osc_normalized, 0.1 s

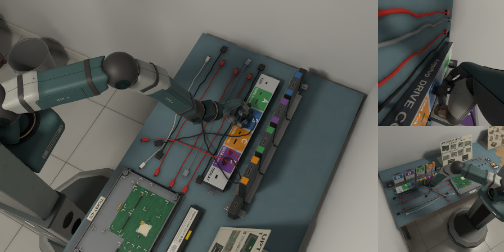R 449 -595 43, -11 -79 -61, 99 -16 4, 5, tips 12 34 103, 18 64 107, 6 45 63. Base. Camera -245 -755 1431, 39 23 -89, 38 -92 -7

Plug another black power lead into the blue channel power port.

[0.005, -0.007, 0.019, 0.000, 0.000, 0.000, 1.00, 0.000, 0.000, 0.000, 0.000, 0.000, 0.000, 0.000, 0.000, 0.000, 0.000, 0.000, 0.000]
